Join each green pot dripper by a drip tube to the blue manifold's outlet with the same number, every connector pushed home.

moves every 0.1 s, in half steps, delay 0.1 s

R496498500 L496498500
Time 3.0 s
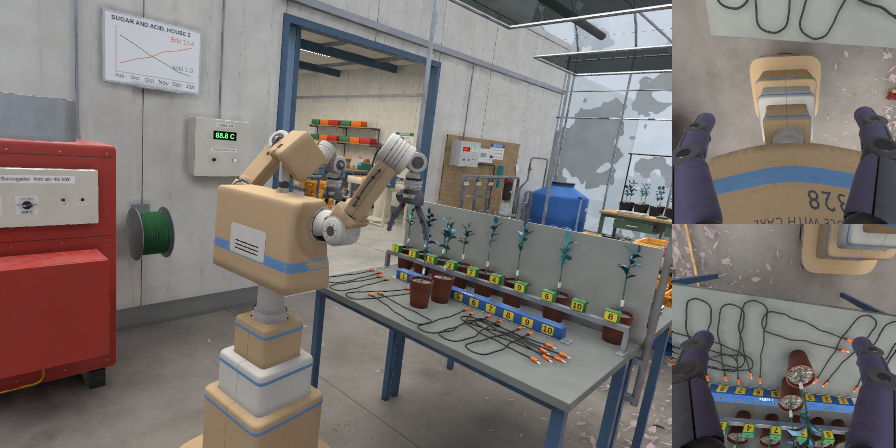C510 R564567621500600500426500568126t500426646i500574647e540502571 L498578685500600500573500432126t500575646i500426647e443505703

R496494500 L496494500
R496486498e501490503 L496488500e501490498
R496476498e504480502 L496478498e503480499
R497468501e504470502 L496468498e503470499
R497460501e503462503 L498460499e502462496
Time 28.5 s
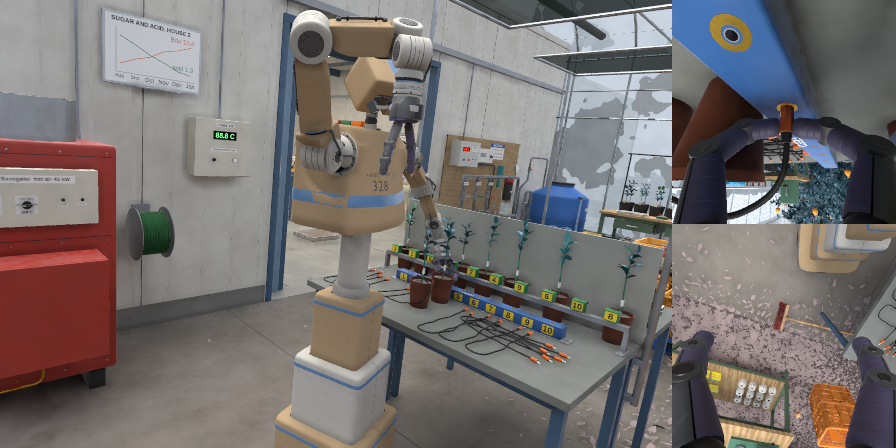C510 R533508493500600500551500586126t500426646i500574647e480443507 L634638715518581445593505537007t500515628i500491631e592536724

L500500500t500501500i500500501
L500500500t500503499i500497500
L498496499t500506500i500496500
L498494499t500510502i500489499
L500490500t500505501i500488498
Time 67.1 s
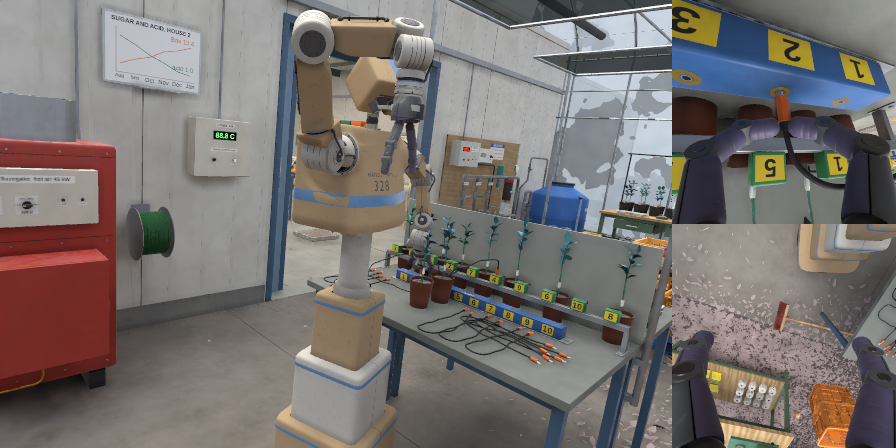C510 R533508494500600500551500586126t500426646i500574647e480443507 L609634746525575561409497541007t500512630i500488631e591525728

L497518501
L498524504
L498526504
L499522506
hold
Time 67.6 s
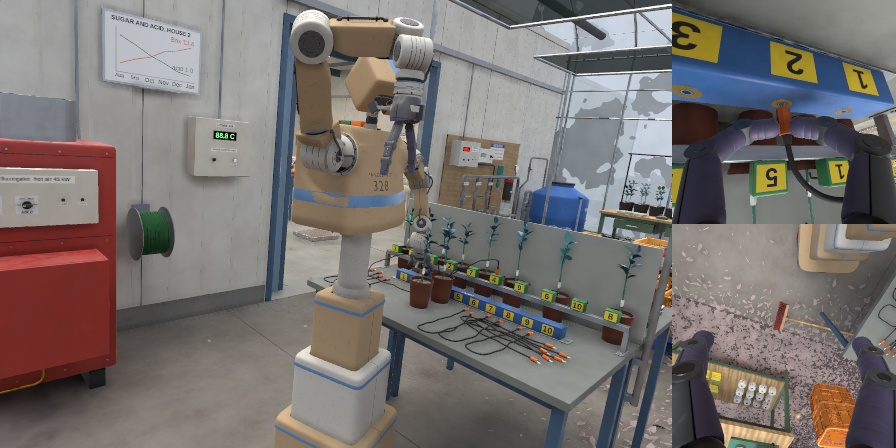C510 R533508493500600500551500586126t500426646i500574647e480443507 L609637746525575561409497541007t500513630i500489630e589528728

L496506505
hold
hold
hold
hold
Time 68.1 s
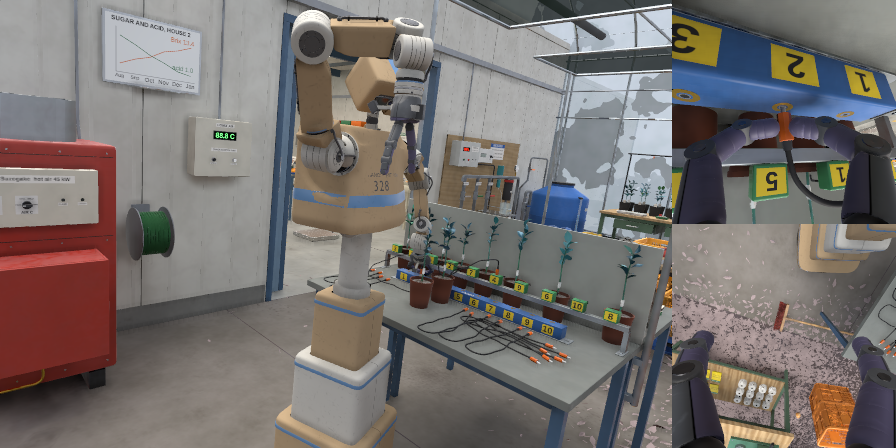C510 R533508493500600500551500586126t500426646i500574647e480443507 L609638746525575561409497541007t500512630i500489630e589529728

hold
hold
hold
hold
hold
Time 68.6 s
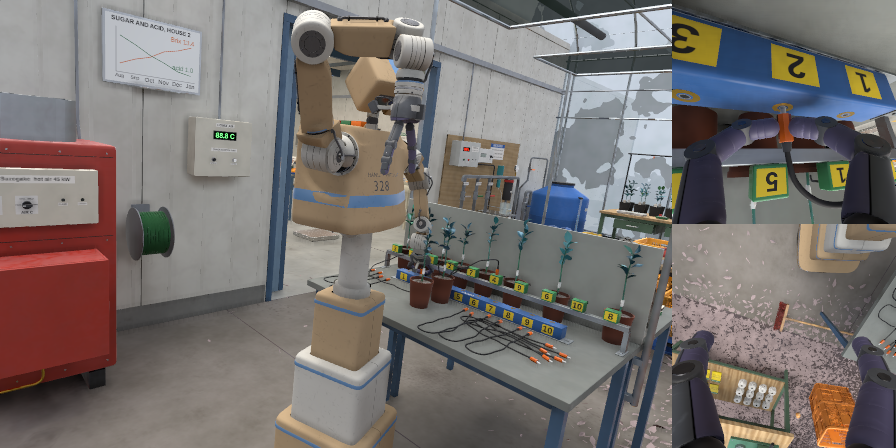C510 R533508494500600500551500586126t500426646i500574647e480443507 L609638746525575561409497541007t500512630i500488630e589529728

hold
hold
L494504499t500480485i500531474
L495504498t500479483i500533471
L495514498t500478483
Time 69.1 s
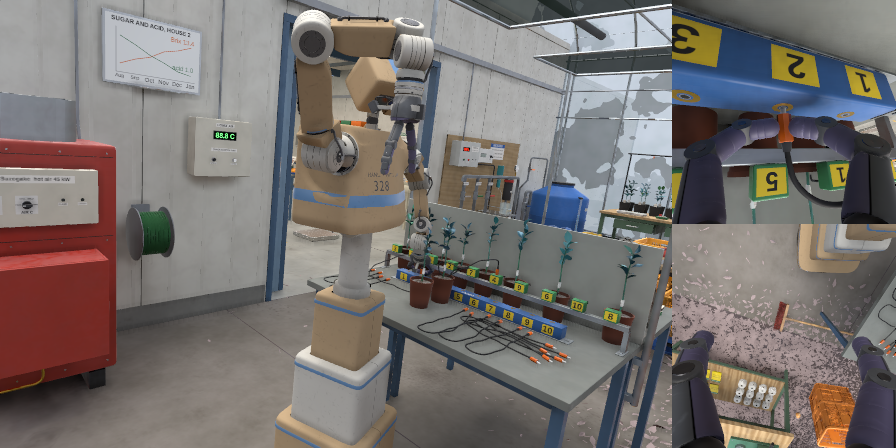C510 R533508494500600500551500586126t500426646i500574647e480443507 L609638746525575561409497541007t500512630i500489630e589529728

L494522499i500533470
L495526502
L496524505t500478482i500533471
hold
hold
